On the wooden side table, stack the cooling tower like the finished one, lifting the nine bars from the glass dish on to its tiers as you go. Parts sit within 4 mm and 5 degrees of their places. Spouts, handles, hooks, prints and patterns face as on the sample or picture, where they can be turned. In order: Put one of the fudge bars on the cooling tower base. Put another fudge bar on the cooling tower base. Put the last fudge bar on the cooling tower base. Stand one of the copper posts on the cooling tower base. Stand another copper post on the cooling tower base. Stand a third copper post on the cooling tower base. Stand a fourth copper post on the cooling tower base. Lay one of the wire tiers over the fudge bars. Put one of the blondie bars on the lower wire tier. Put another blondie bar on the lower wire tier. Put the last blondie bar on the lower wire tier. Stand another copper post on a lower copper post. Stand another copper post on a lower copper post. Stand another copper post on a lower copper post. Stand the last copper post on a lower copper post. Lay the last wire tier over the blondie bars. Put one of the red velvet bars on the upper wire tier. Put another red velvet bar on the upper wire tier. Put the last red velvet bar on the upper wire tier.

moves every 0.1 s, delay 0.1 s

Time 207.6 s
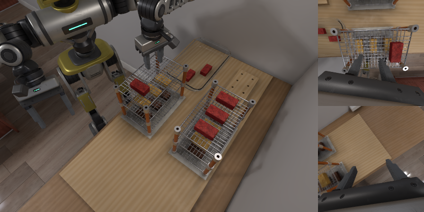C558 R418635321525586456413499450080e334593335 L496635382500600500416500446044e526599445

L532512539501516500500
L534512538500516500500
L536511536500517500500
L537511535501517500500
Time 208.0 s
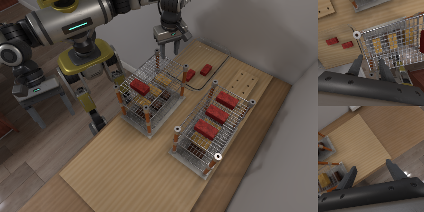C558 R418636321525586456413499450080e333593335 L511640399499600500405499468044e529607465

L538511533501516499500
L540511531500516499500
L541511530500517500500
L542512529500517500500
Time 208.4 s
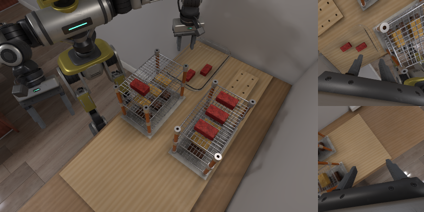C558 R418636321525586456413499450080e333593335 L529645413500600500400500493044e527613481

L542513527500517500500
L541517525500517499500
L539523523500517499500
L534531520500517500500
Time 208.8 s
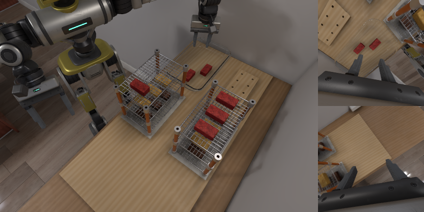C558 R418636321525586456413499450080e333593335 L548653424500600500402500519044e524617490

L529538517500516500500
L523543514500516499500
L517547511500517499500
L512549507500517499500
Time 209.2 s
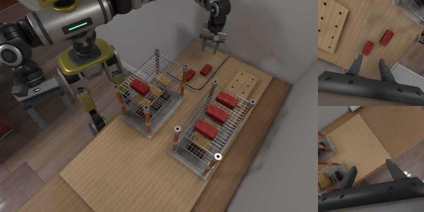C558 R418636321525586456413499450080e333593335 L558672431500600501410499543044e523619493

L508549504500516500500
L504542502500514500500
L502532501500510499500
L501517500499505499500
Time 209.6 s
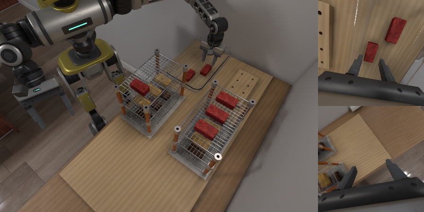C558 R418636321525586456413499450080e333593335 L561691432500600501420500560044e523621491

L500505500
L499500500500500500500
hold
hold
